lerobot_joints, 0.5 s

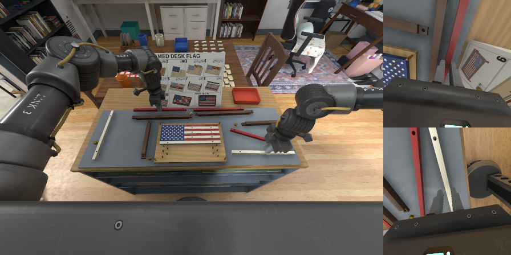R joints 96 53 -121 126 -66 -12 70, 391 -344 68, 0 0 -100, -100 1 0, 19. L joints 92 9 -122 59 -63 17 55, 640 178 63, 0 0 -100, 100 2 0, 12. Torso joints 796. Base. Head 0 56. Camera 122 0 639, 56 0 -83, 0 -100 0
{"right_j1.pos": 96.0, "right_j2.pos": 52.7, "right_j3.pos": -121.0, "right_j4.pos": 125.7, "right_j5.pos": -66.1, "right_j6.pos": -11.9, "right_j7.pos": 70.1, "right_grip.pos": 17, "left_j1.pos": 91.8, "left_j2.pos": 9.2, "left_j3.pos": -121.6, "left_j4.pos": 58.9, "left_j5.pos": -63.2, "left_j6.pos": 17.0, "left_j7.pos": 54.5, "left_grip.pos": 11, "t1.pos": 795.7, "forward.pos": 0.0, "left.pos": 0.0, "turn_left.pos": 0.0, "pan.pos": 0.0, "tilt.pos": 56.1}

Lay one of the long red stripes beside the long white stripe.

{"right_j1.pos": 96.1, "right_j2.pos": 52.7, "right_j3.pos": -121.0, "right_j4.pos": 125.8, "right_j5.pos": -66.2, "right_j6.pos": -11.7, "right_j7.pos": 70.2, "right_grip.pos": 17, "left_j1.pos": 95.3, "left_j2.pos": 11.5, "left_j3.pos": -114.5, "left_j4.pos": 86.2, "left_j5.pos": -66.5, "left_j6.pos": 4.3, "left_j7.pos": 76.1, "left_grip.pos": 0, "t1.pos": 794.5, "forward.pos": 0.0, "left.pos": 0.0, "turn_left.pos": 0.0, "pan.pos": 0.0, "tilt.pos": 56.1}
